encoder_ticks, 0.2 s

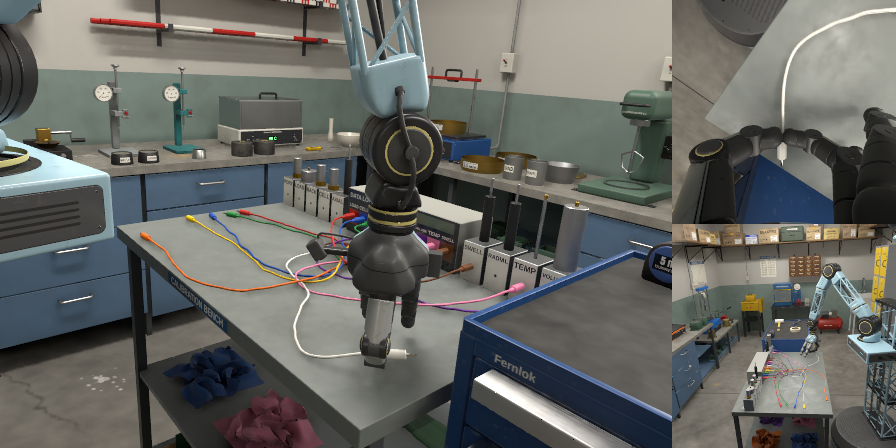R joints 51 37 5 128 -6 15 -69, 405 -351 881, 2 2 -100, 88 47 3, 0, tips 0 -14 158, 30 109 169, 0 8 160, -30 105 171. Torso joints 575. Base. Camera -106 -686 1242, 74 61 -29, 65 -76 6
2630,2464,2110,3510,1976,2222,1264,0,0,-14,158,30,109,169,0,8,160,-30,105,171,575,0,0,2048

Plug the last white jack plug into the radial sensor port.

2661,2448,2145,3507,1976,2238,1236,0,0,-13,157,30,109,169,0,5,158,-30,109,169,575,0,0,2048
